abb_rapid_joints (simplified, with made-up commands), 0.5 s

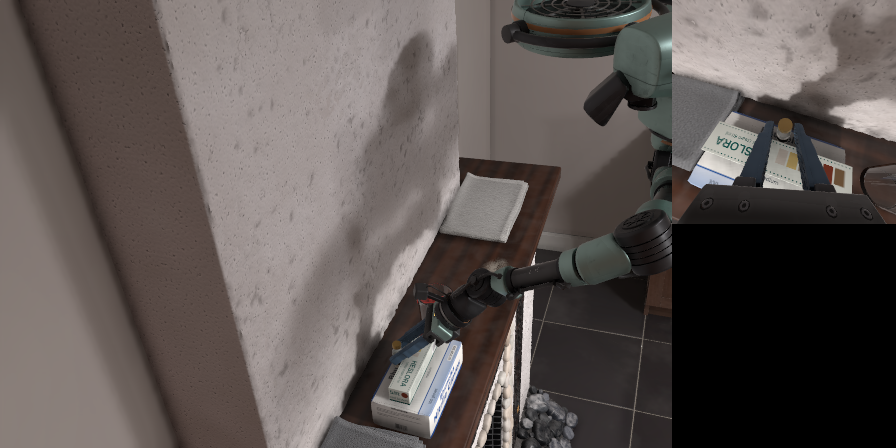R joints -43 99 122 103 143 23 -71, 608 -105 104, 62 -38 -69, -52 -85 0, 29. Torso joints 823. Camera 990 859 1096, -24 -80 -54, -93 36 -12
MoveAbsJ [-42.6,99.1,121.9,103.5,142.6,23.1,-71.3], v10, fine, tool0;
g_MoveTo 29.2;
Set_torso [822.8];

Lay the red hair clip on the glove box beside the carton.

MoveAbsJ [-42.9,101.7,121.2,104.9,140.3,23.0,-71.0], v40, fine, tool0;
g_MoveTo 28.2;
